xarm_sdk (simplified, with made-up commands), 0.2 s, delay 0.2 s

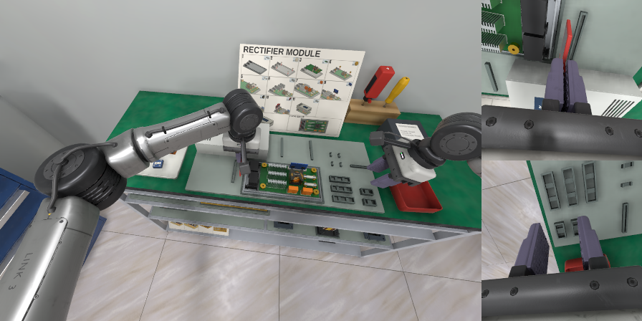R 436 -389 151, 7 27 -96, 97 -24 0, 36. L 548 -37 125, 0 0 -100, 21 98 0, 3. Camera 230 -6 585, 55 -5 -84, -9 -100 0
right.set_servo_cartesian([435.7, -388.7, 151.1, 179.9, -16.1, 76.0])
right.set_gripper_position(325)
left.set_servo_cartesian([547.7, -37.1, 125.4, -179.9, 0.2, 167.8])
left.set_gripper_position(27)

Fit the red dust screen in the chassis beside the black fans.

right.set_servo_cartesian([435.4, -388.7, 151.1, 179.9, -16.1, 76.0])
left.set_servo_cartesian([535.8, -56.6, 99.6, -179.9, 0.1, 167.9])
left.set_gripper_position(0)
